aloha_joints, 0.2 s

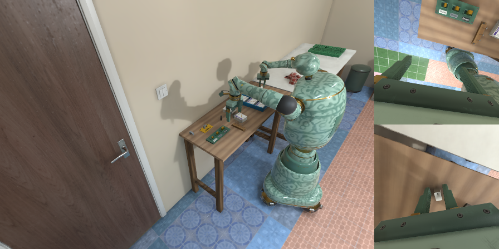R joints 96 50 -97 65 -116 94 46, 592 -419 22, 0 1 -100, -86 -51 0, 28. L joints 33 130 -12 111 164 -108 43, 333 462 310, 0 0 -100, 0 -100 0, 110. Torso joints 254. Base. Camera -218 1329 1083, 59 -51 -63, -72 -69 -11
[0.575, 2.275, -0.213, 1.944, 2.860, -1.877, 0.752, 1.00, 1.672, 0.878, -1.689, 1.131, -2.030, 1.637, 0.795, 0.25, 0.254, 0.000, 0.000, 0.000]

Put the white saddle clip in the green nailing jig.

[0.574, 2.275, -0.213, 1.944, 2.860, -1.877, 0.752, 1.00, 1.673, 0.880, -1.690, 1.134, -2.030, 1.639, 0.795, 0.00, 0.254, 0.000, 0.000, 0.000]
